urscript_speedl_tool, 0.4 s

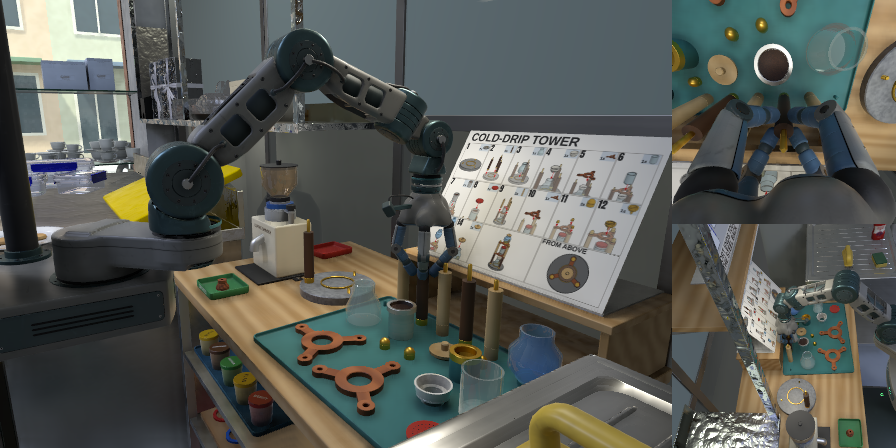R 176 306 915, 0 100 0, 19 0 98, 22, tips 0 -21 157, 20 0 157, 0 20 157, -21 0 157. Base. Camera 1192, 0 23 97, 100 0 0

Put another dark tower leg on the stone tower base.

speedl(in_tool([-0.003, 0.001, 0.000, 0.00, 0.00, 0.00]), a=5)
rq_move(245)
set_thumb([0.000, 0.005, 0.000])
set_index([-0.006, 0.000, 0.000])
set_middle([0.000, -0.004, 0.002])
set_ring([0.003, 0.000, 0.002])
set_base([0.000, 0.000, 0.000])
